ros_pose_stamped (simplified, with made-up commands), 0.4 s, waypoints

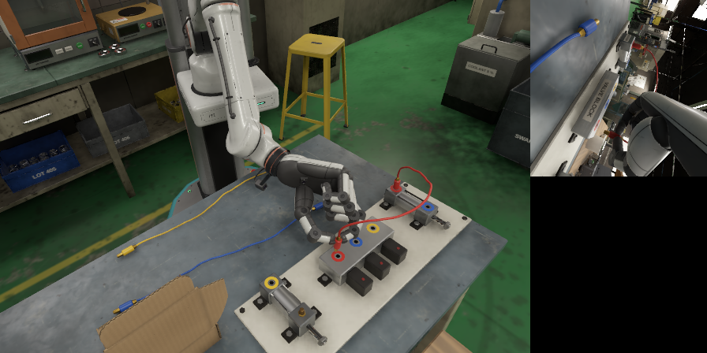R 835 39 926, 93 -18 -32, 19 98 0, 0, tips 25 52 155, 27 78 157, 9 64 89, -14 61 80, -31 59 72. Base. Camera 1202 -216 1476, -72 23 -65, 36 93 -6
pose: {position: {x: 0.8346, y: 0.0389, z: 0.9259}, orientation: {x: 0.080, y: 0.809, z: -0.056, w: 0.580}}
gripper: {position: 0.0000}
thumb: {thumb_x: 0.0245, thumb_y: 0.0517, thumb_z: 0.1550}
index: {index_x: 0.0273, index_y: 0.0783, index_z: 0.1575}
middle: {middle_x: 0.0093, middle_y: 0.0643, middle_z: 0.0891}
ring: {ring_x: -0.0142, ring_y: 0.0610, ring_z: 0.0796}
little: {little_x: -0.0310, little_y: 0.0592, little_z: 0.0724}
base: {forward: 0.0000, left: 0.0000, turn_left: 0.000}

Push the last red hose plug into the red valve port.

pose: {position: {x: 0.8341, y: 0.0394, z: 0.9244}, orientation: {x: 0.080, y: 0.809, z: -0.056, w: 0.580}}
gripper: {position: 0.0005}
thumb: {thumb_x: 0.0256, thumb_y: 0.0648, thumb_z: 0.1489}
index: {index_x: 0.0290, index_y: 0.0643, index_z: 0.1493}
middle: {middle_x: 0.0093, middle_y: 0.0640, middle_z: 0.0895}
ring: {ring_x: -0.0141, ring_y: 0.0608, ring_z: 0.0793}
little: {little_x: -0.0303, little_y: 0.0592, little_z: 0.0724}
base: {forward: 0.0000, left: -0.0002, turn_left: 0.000}
